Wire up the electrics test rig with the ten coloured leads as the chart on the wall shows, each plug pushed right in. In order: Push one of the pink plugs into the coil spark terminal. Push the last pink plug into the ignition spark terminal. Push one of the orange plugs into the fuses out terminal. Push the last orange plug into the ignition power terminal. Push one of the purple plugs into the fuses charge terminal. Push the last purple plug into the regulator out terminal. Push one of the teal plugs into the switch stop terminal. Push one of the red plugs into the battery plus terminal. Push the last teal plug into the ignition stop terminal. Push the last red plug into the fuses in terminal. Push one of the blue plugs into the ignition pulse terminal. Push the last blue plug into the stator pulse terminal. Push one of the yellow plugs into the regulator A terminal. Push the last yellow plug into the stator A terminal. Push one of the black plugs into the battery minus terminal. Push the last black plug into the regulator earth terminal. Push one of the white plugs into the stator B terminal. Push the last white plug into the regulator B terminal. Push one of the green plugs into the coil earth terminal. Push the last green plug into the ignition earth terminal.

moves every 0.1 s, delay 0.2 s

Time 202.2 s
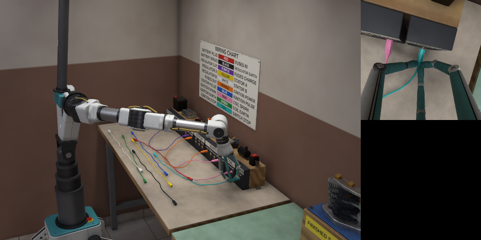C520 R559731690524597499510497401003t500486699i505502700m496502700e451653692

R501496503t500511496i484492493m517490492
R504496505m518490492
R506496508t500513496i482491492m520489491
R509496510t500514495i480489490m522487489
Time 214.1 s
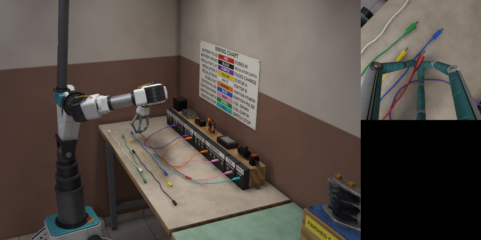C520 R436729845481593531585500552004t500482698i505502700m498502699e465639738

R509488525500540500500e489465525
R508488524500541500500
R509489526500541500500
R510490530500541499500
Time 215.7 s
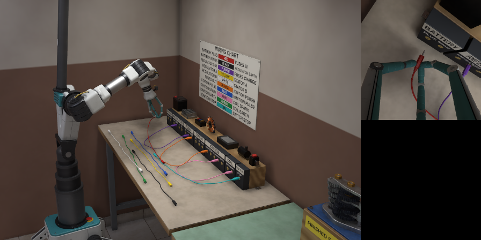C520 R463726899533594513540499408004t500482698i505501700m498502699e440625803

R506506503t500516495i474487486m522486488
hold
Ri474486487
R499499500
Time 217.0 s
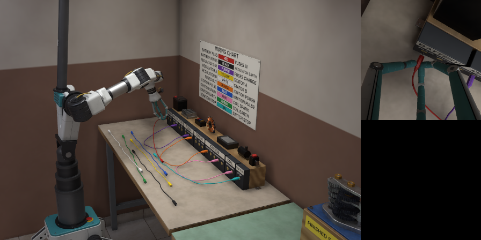C520 R470730904534593512533500406004t500483698i505502700m498502699e441637809

R500504500503500492500t500526490i464479477m534480479
Rt500528489i461477475m538478476
R499501500t500528489
hold
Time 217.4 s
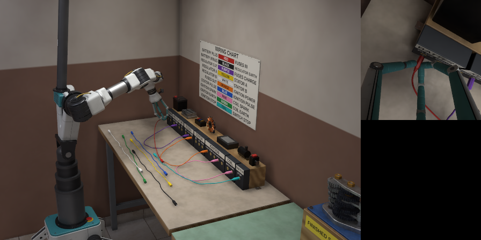C520 R471731904537592514534500406004t500483697i504502700m498502699e441638809

hold
hold
Rt500489500i503502499m495502500
hold
Rt500489500
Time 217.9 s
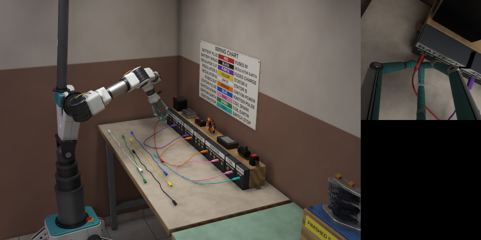C520 R471731904540591514534500406003t500483697i504502700m498502699e440636809

Rt500495501m498501501
Rt500501501m499500501
Rt500504500
Rt500504500
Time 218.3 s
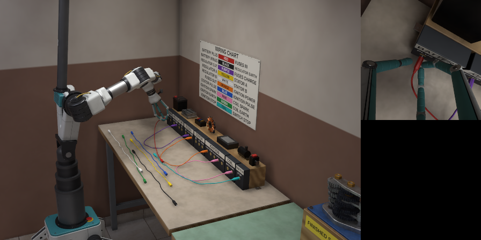C520 R472731904540591514533500406017t500471697i507504699m493504699e440636809

hold
hold
hold
Rt500498502
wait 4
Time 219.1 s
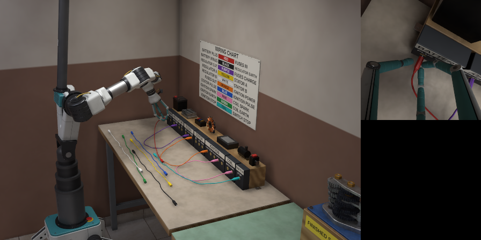C520 R472731904540591514533500406016t500474700i507504699m492504700e440636809

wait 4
R496498501498507504500t500506500i496498501m505497500
R492498501495514510500
R489498502494519514500t500506500i496497500
R488498502494519515500t500506500m501499499
R490498501496514511500t500506500i497498499
Rt500503499i493496497m506496498
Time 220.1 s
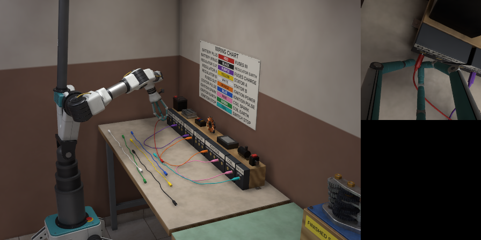C520 R470731904534594506522499403009t500480700i506503701m495503701e438640813

R495498500499503503500t500510496i484491493m515491494
R498499500t500511495i481489491m519489492
Rt500509497i484492493m516492493
Rt500510497i482491492m517491492
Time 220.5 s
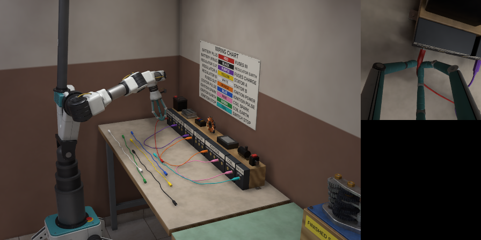C520 R468731904524597499511497401003t500485699i505502700m496501700e435645817

hold
hold
R500497499
R501496499
R505496499
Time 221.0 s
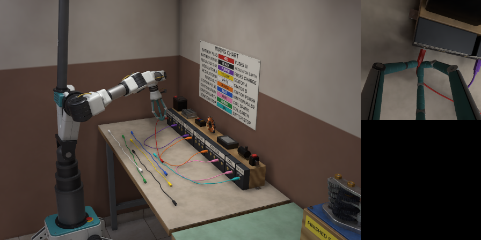C520 R467731904524597499510497401002t500486698i505501700m497501700e435646817

R508497500
R512498501t500512496i480490491m520490491
R516499501t500513496i479489490m522488490
R518499501t500515495i477488488m525487488
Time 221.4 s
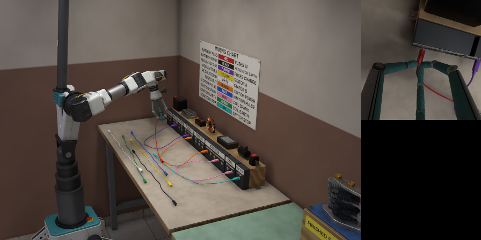C520 R468731904523597499511497401002t500486698i504501700m496501700e435646817

R518499501
R507500500
R499499500
R497499499
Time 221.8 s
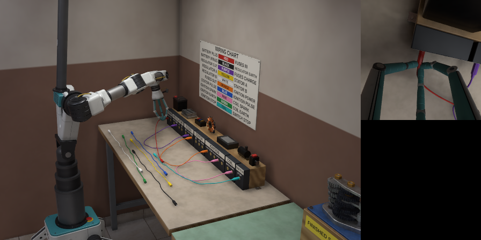C520 R470731904522597499512496401001t500487698i502502700m495503701e434648818

hold
hold
hold
hold
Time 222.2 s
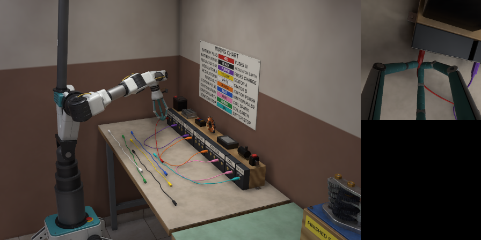C520 R469731904523597499511496401001t500487698i503502700m496502701e435647817

Rt500495499i504503499m496502499
Rt500497498
Rt500497498
Rt500494500
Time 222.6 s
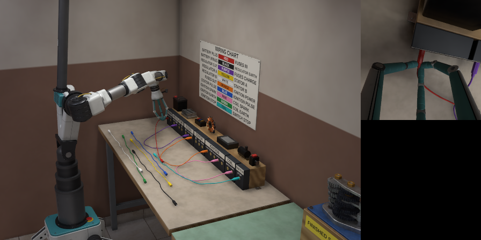C520 R469731904524597499511497401005t500485697i505503699m495503700e435647817

R498498500t500491502i502500501
Rt500489503i501499501
Rt500496501i500499500
Rt500501500
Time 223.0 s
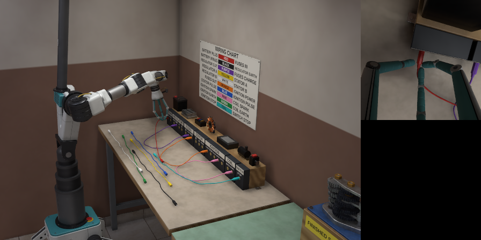C520 R470731904524597499510497401014t500477697i508505700m493505700e435647817

hold
Rt500502500i498499499
hold
Ri498498499
Ri498498500
Ri499498500
Rt500497502i500498501
Ri501498501
Rt500498501i502498500
Ri502499500
Ri502499499
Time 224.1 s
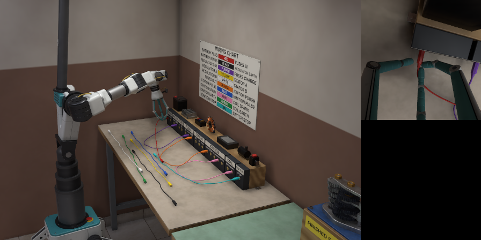C520 R470731904524597499510497401016t500473700i508504700m493505700e435646817

Ri502499499
Ri502500499
Ri501500499
hold
Ri499500501
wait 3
R493488498500499499500
R487478494500496498500
R481469484501486496500e520469472
R478468472501475495500e530461455
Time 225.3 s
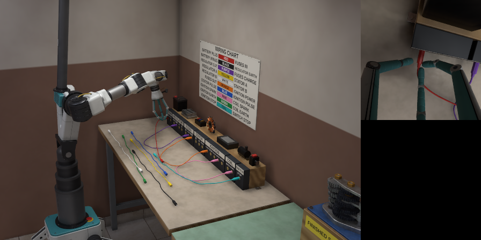C520 R469730904524597499511497401017t500473700i508505700m493505700e435646817

R483474454502468495500i499500500
R491483437502465496500
R498492424502466498500
R502498418501467499500
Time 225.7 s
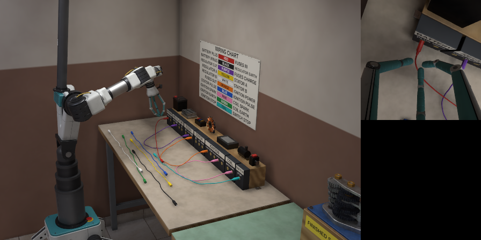C520 R464721897528596506531497405017t500473700i508505700m493504700e443633805

R504501416500469500500
R504502417500469500500
R505502417500469500500
R505503418500469500500e515514397
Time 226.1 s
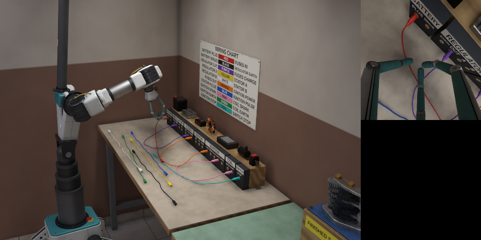C520 R465719873527595519564497423016t500473700i507505700m492504700e457626774

R506503419500469501500e507519396
R506502420500469501500
R506502420500469501500
R506503420501469500500
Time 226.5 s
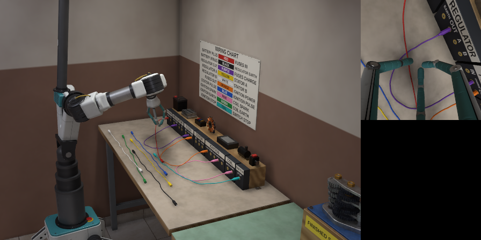C520 R466720847519594528586498449016t500473700i507505700m492504700e463629741

R506504420501469500500
R506506421501469500500e469537413
R506507422500469501500e464535422
R506509423500469501500e461531431
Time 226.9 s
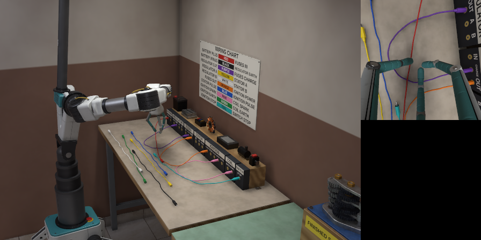C520 R468722821508594534598498481016t500473700i507505700m492504700e458640709

R505511424500469501500e461530441
R506511427501470501500e462527450
R504510437501475500500
R503508451500480500500
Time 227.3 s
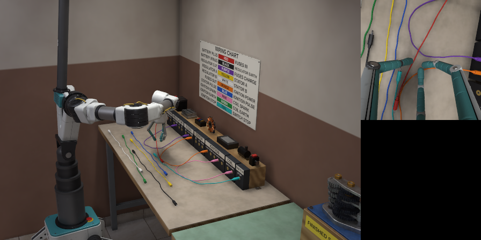C520 R469725796495593535599499515016t500473700i507505700m492504700e447650686

R501505470499487500500
hold
hold
R499499499
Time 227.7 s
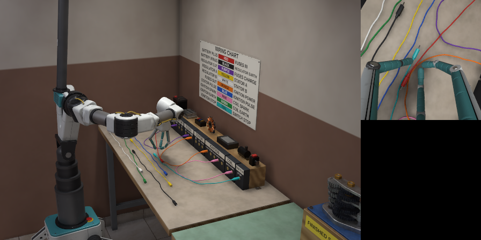C520 R470728778486593534592499538016t500473700i507505700m492504700e438656675

R499499500500500500500
hold
hold
R493503513496500498500
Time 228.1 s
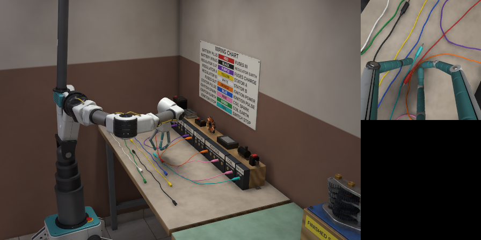C520 R470728777485593533591500541016t500473700i507505700m492504700e437656675

R488508527493500497500
R482514543488500495500e536481541
R479518552486501494500
R477520554485501493500
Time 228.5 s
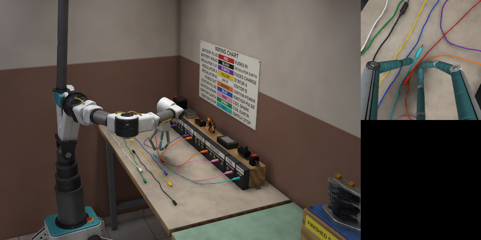C520 R469729779486594531591500541016t500473700i507505700m492504700e440655678

R478521550487501493500
R483522534491500495500
R490520515
R495513496e500502499
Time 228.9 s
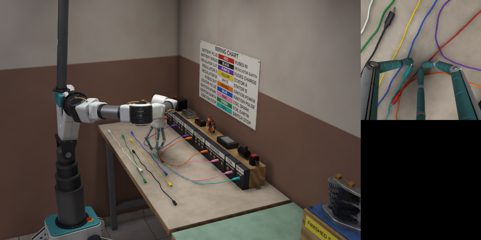C520 R463736795493599515592500540016t500473700i507505700m492504700e454648698

R498507485
R501501480
R504500478m498500501
R507500478m496501502
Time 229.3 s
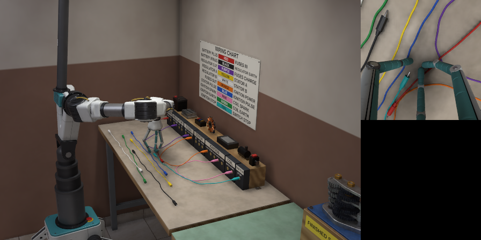C520 R461741797495599511592500540015t500473700i507505700m494504699e457647703

R508500478m495501502
R508500478t500499500m493502502
R508500478500500500500m492503503
R507500482504500502500t500499500m491503503
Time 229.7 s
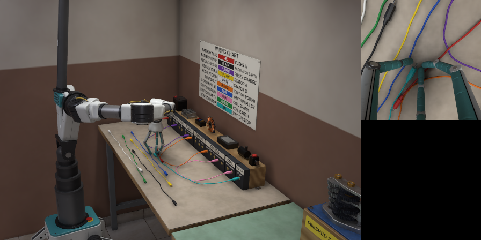C520 R463741790495599512592500540015t500474699i507505700m494504699e454649696

R505501486508500504500m490503503
R503502491511500505500m490503503
R502502493513500506500t500501500
R502503495513500506500
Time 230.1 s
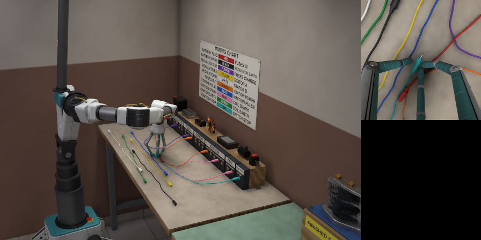C520 R466741784494599515592500540017t500473700i507505700m493504699e449652689

R501503495512500505500
R501503497509500504500m490503503
hold
Rm490502503
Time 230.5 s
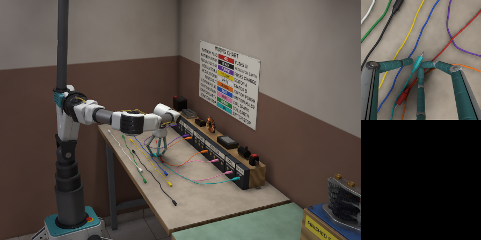C520 R466741784488595529592500540015t500473700i507505700m494504699e443656681

hold
Rm490502503
hold
Rt500505500i495497500m502499501
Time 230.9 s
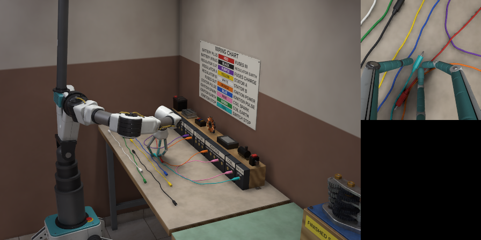C520 R466741783486593533592500540015t500473699i507505700m494503698e442658679

hold
Rt500505500i495497500
Rt500505500i494496499m502499501
Rt500505500i493496499m503498501
Rt500501500
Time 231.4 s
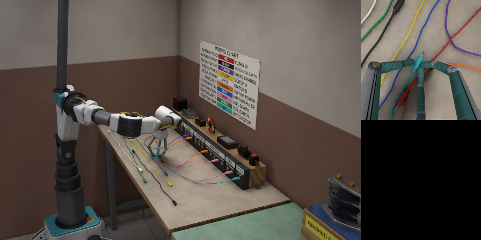C520 R466741783485593533592500540009t500478700i505503701m496503699e442658679

Ri496499498m504498501
Rt500500499m504498500
R498496500t500502499i493498497m501500499
R497486500t500512497i480491492m512493494
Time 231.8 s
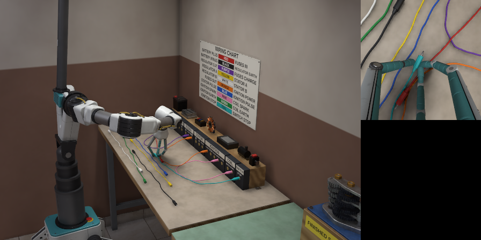C520 R466741783486593533592500540008t500478700i506502702m497501700e442657679

R498481501t500521493i469484484m523486487
R498482501t500523492i467482482m529485485
Rt500518494i473485486m524488488
hold
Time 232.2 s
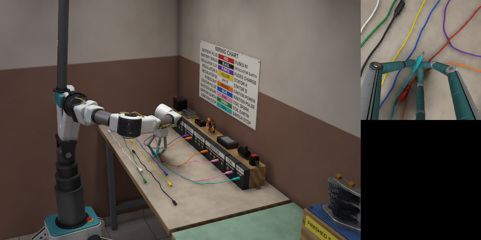C520 R466738783486593533592500540005t500481699i503501701m496501699e441657679

hold
Rm524487488
hold
R500497500500501500500
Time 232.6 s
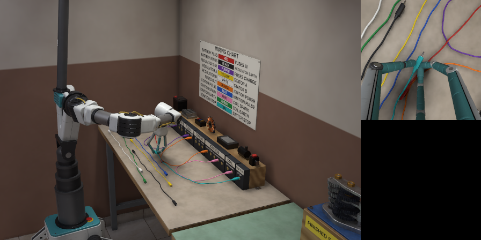C520 R466736783485593533592500540004t500481698i504501701m496501699e441657679

R502489499500504500500
R506479496500509500500
R513476492500518500500
R520478488500526500500
R525483485500533500500e485499484
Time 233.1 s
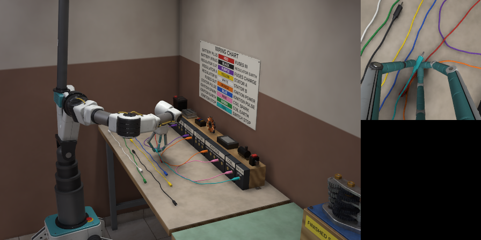C520 R468733783487593534594500535004t500481698i504501701m496501699e440657678

R527485484500536499500
R527486484500537499500
R527487484500537500500
R529488484500537500500
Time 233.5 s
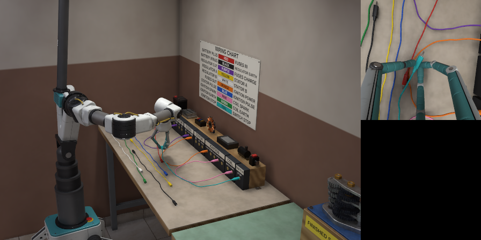C520 R477727778500593536600500500004t500481698i504501701m496501699e436656674

R532489484499537500500
R536490483499537499500
R541492481499537499500
R548494478500538499500
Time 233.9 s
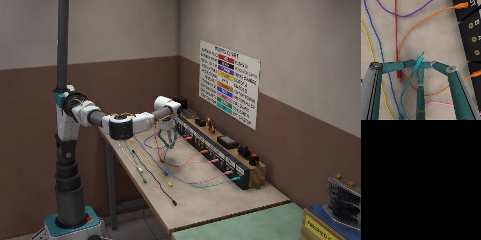C520 R487724772514593533592500460004t500481698i504501701m496501699e433657671

R554497475500537500500
R559499473500537500500e514492512
R562501474500536499500e517490516
R559506480500531499500e520489519
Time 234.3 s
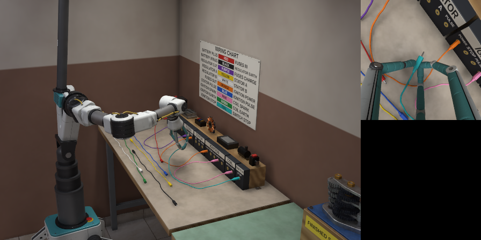C520 R504723765526594524568500426004t500481698i504501701m496501699e435655673

R553512487500524499500e521491523
R541517496499515499500t500520493i470484483m527485485
R529518502t500518494i472485485m525487487
R516514504t500517495i473485486m524487488
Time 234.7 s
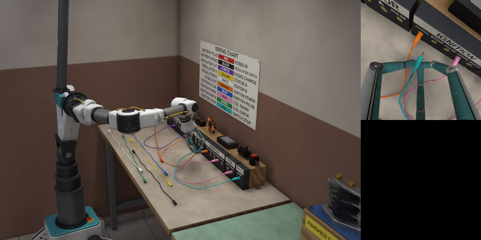C520 R524725757532594515540501408004t500481698i503501701m496501699e441652679

R507507503500501499500
hold
hold
hold
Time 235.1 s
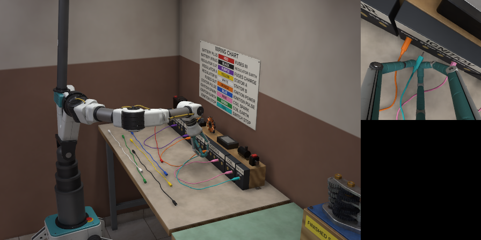C520 R530730758533594512536500407004t500481698i503501701m496501699e445651684

R498498501
hold
R498497501
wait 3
R501498503501498499500
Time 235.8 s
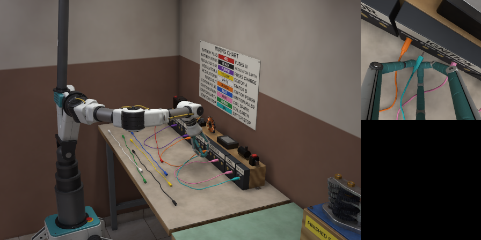C520 R530730758533593512536500407004t500481698i503501701m496501699e445651684

R504498504501497499500
R508498505501497499500
R510498506
R511499507
R510499507500500499500
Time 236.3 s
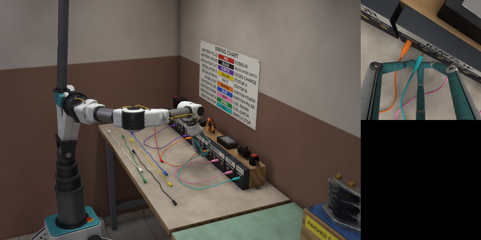C520 R531730759534593514538500407004t500481698i503501701m496501699e446651684

R505501504502500495500t500518494i472484485m526487487
R501502500503500492500t500521493i470483482m530485484
R498503498503500492500t500524492i467481480m533483482
R498501499t500525491i466480479m535483481
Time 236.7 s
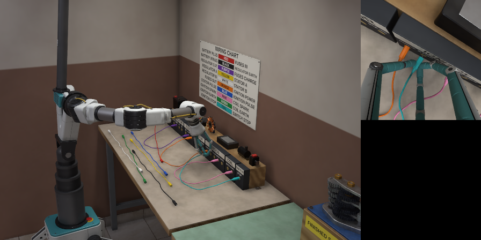C520 R534730761534593515539500408004t500481698i501501701m494501700e447651687

hold
hold
hold
Rt500494500i495497495m503500498
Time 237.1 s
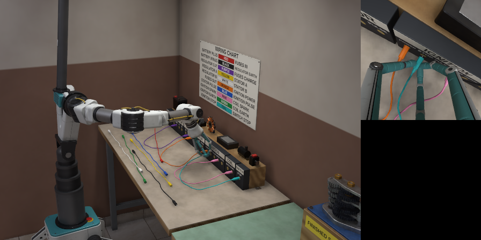C520 R534731761540590517539500408004t500482698i501501701m495501700e445653683

Rt500490500i506503499m498503500
Rt500490500
hold
Rt500501501
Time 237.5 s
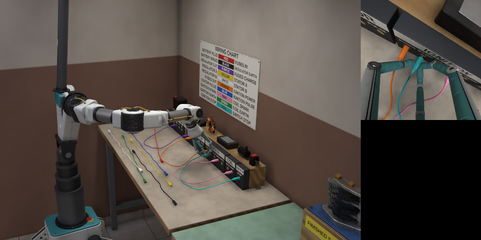C520 R534731760541590517539500408009t500477698i503502699m493502699e445653683

hold
Rt500502501
hold
hold
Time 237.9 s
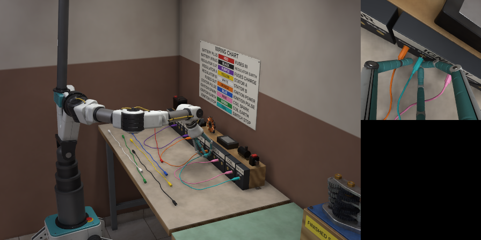C520 R534731761541590517539500408016t500473699i507504700m493504700e445653683

R494498501497508506500t500502500i497499500m503499500
R490498501494517511500t500504500i495498500m505498500
R487497503493523516500t500504500i496497500
R487497503493524517500t500504501i496498500
R490497502495518512500t500504500i498499499m501499499
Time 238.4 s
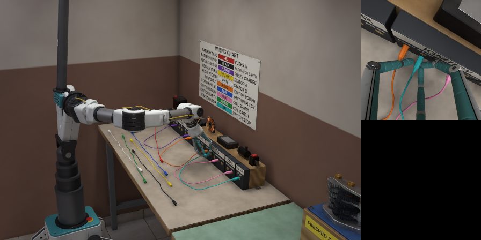C520 R533731760537592513532500405012t500476699i506503700m495503700e447651686

R493498501497510507500t500505500
Rt500505500
Rt500505500
Rt500505500
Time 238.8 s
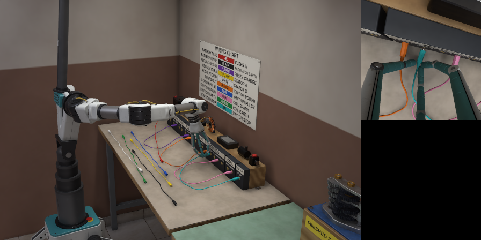C520 R529731760524597500512497401007t500482699i506503700m495503700e452648694

Rt500502500i496498499m503498499
Rt500507498i489494496m509494496
R499498500t500508497i487493495m511493495e501497502
R500497499e501497502
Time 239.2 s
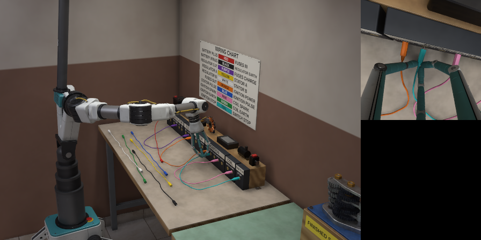C520 R529731760523597499511497401004t500486700i506503700m496503700e452648694

R501496499m511494495
R504496501t500509497i486493494m514493495
R507497503t500511496i484492493m516492493
R510497506t500513496i482490492m518490492
